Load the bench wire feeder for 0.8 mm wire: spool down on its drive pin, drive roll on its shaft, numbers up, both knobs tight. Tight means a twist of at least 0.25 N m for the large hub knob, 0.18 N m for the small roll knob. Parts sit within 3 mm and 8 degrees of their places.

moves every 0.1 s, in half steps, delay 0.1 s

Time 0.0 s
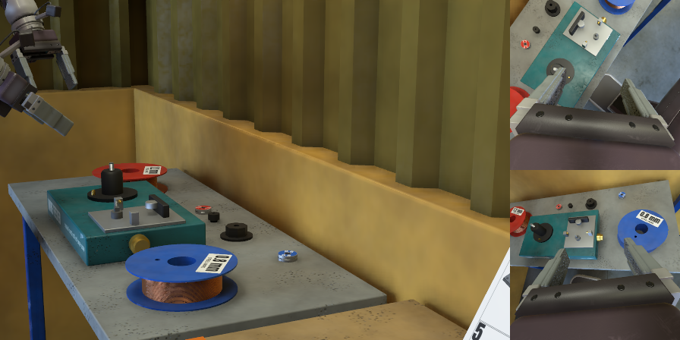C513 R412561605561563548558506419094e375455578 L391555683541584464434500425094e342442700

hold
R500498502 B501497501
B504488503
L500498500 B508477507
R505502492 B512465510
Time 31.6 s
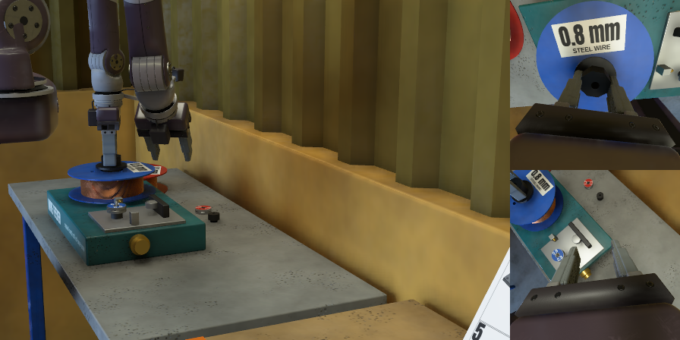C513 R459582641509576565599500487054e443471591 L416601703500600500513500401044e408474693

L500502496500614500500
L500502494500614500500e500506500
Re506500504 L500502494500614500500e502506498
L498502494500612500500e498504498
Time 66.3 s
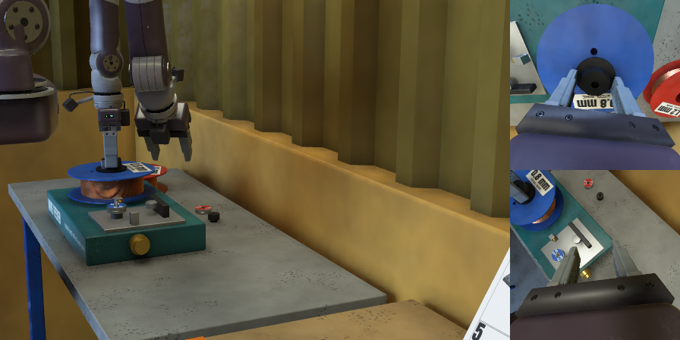C513 R459582641509576565599500487054e443471592 L417601703500600500480500598060e410474695

R517498483500508500500 L508468497500498500500
R519498479502508500500 L510464495500496500500
R530498472502512500500 L530466494498486500500
R543498463500516500500 L558466496498474500500
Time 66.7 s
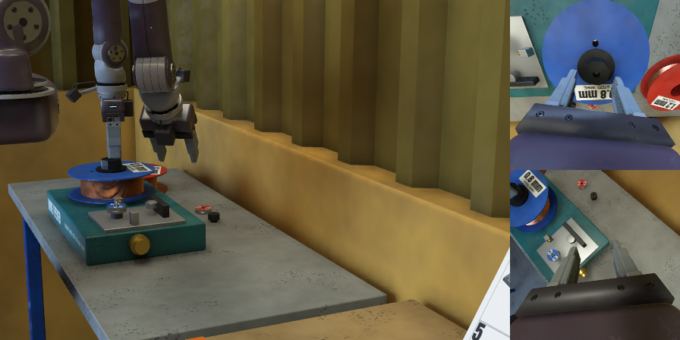C513 R463582638511575565598500483054e445471590 L419595703500600501478499597060e410469692

R547498461498518500500 L580476498498466498500
R542500467500516500500 L586488498500464498500
R526500478500510500500 L586506496500462500500
R509498489 L584518498500462500500
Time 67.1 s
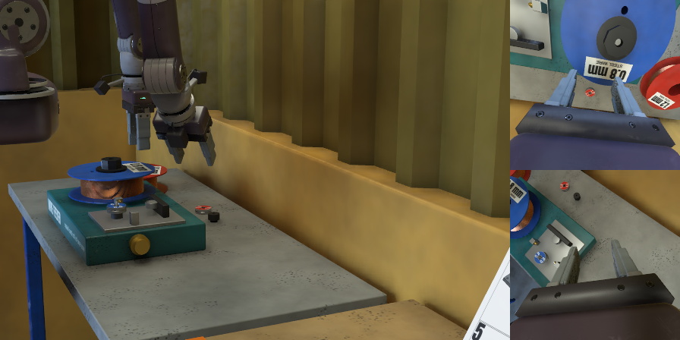C513 R472582631518575563596500472054e448471585 L436591702500600501455499589060e415467686

L582530498500462498500
R498498500 L578540499500462498500
L572548499500462498500
L570552499500462498500
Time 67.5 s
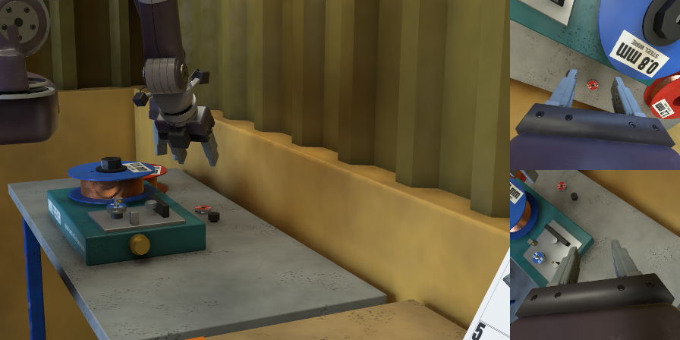C513 R473582631519576563596500471054e449471585 L453598702499600500433499574060e425477683

L568556497500464498500
L568558499502464496500
L564562500502462496500
L558566500500462498500
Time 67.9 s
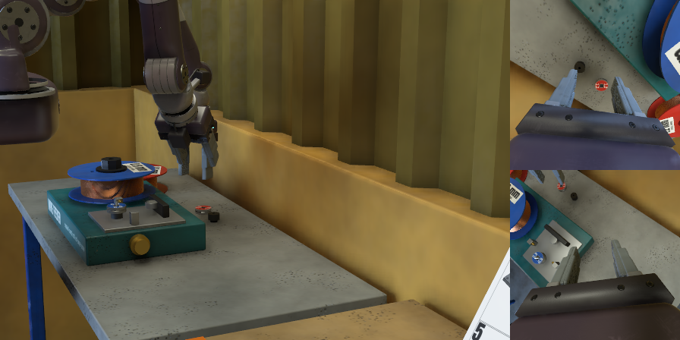C513 R473582631519576563596500471054e449471585 L467610702500600501416499554060e433492682

L544566499500468498500
L528564500502476498500
L514544501502486496500
hold
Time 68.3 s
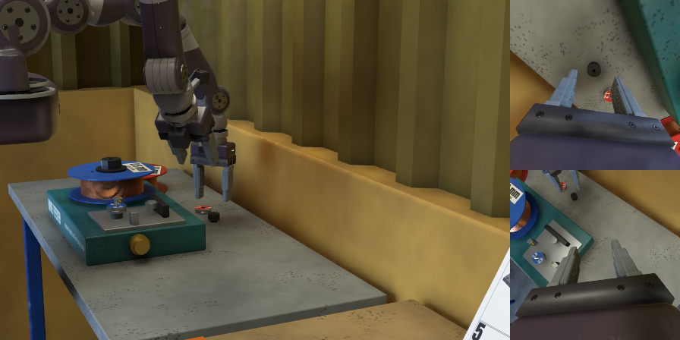C513 R473582631519576563596500471054e449471585 L476623702499600500406499535060e437509681

L498502500
hold
hold
hold
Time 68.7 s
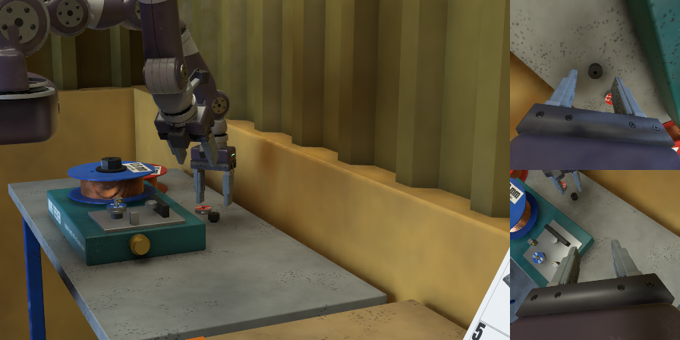C513 R473582631519576563596500471054e449471585 L476624702501600501406500534060e437512681

hold
L500498502
hold
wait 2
L496520496500500500484
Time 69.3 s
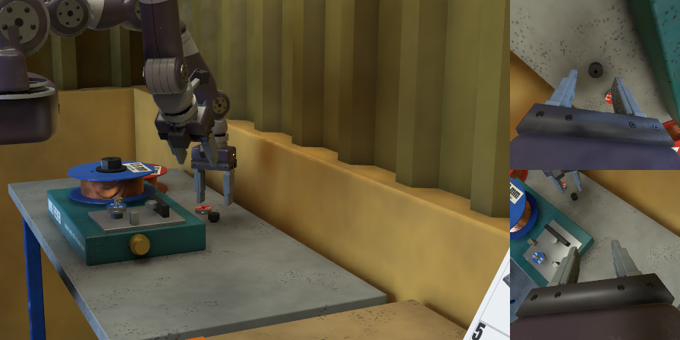C513 R473582631519576563596500471054e449471585 L476624702501600501406500534060e437512681

L495540492
L497544492
L498534496
L498522500
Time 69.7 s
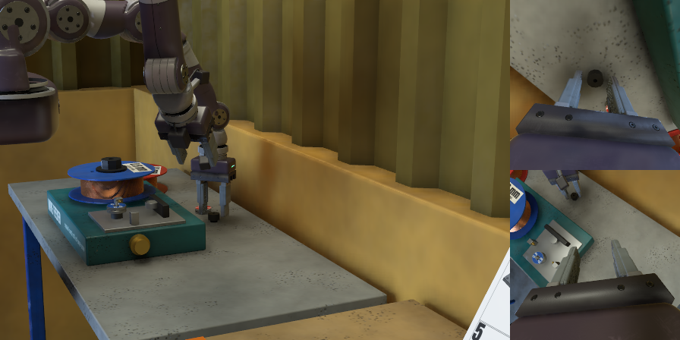C513 R473582631519576563596500471054e449471585 L476632701500600501406500534044e437518680

L498512500
hold
hold
hold
hold
